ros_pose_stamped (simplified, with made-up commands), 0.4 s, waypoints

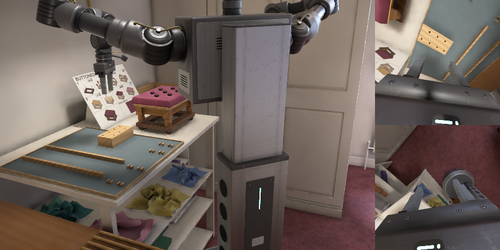R 430 -399 253, 0 0 -100, -93 -36 0, 75. L 430 400 251, 0 0 -100, -88 48 0, 60. Base. Camera -1023 529 575, 89 -30 -33, -33 -94 -3
right_pose: {position: {x: 0.4297, y: -0.3985, z: 0.2527}, orientation: {x: 0.825, y: -0.565, z: -0.001, w: 0.001}}
right_gripper: {position: 0.0751}
left_pose: {position: {x: 0.4297, y: 0.3996, z: 0.2514}, orientation: {x: 0.509, y: -0.861, z: -0.001, w: 0.000}}
left_gripper: {position: 0.0604}
base: {forward: 0.0000, left: 0.0000, turn_left: 0.000}

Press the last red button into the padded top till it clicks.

finished: true
